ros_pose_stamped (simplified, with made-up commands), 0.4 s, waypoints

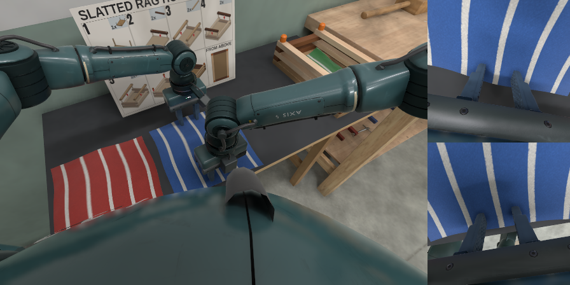R 357 24 14, 0 0 -100, 58 -81 0, 40. L 531 139 14, 0 0 -100, -58 82 0, 40. Base. Head 7 54. Camera 100 8 504, 58 7 -81, 12 -99 0
right_pose: {position: {x: 0.3565, y: 0.0237, z: 0.0136}, orientation: {x: -0.952, y: -0.305, z: 0.000, w: 0.002}}
right_gripper: {position: 0.0402}
left_pose: {position: {x: 0.5308, y: 0.1388, z: 0.0135}, orientation: {x: -0.303, y: 0.953, z: 0.000, w: 0.001}}
left_gripper: {position: 0.0403}
base: {forward: 0.0000, left: 0.0000, turn_left: 0.000}
head: {pan: 0.119, tilt: 0.951}

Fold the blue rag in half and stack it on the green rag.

right_pose: {position: {x: 0.3566, y: 0.0237, z: 0.0116}, orientation: {x: -0.953, y: -0.303, z: 0.001, w: 0.001}}
right_gripper: {position: 0.0338}
left_pose: {position: {x: 0.5308, y: 0.1389, z: 0.0107}, orientation: {x: -0.304, y: 0.953, z: -0.001, w: 0.000}}
left_gripper: {position: 0.0337}
base: {forward: 0.0008, left: 0.0002, turn_left: 0.000}
head: {pan: 0.117, tilt: 0.950}
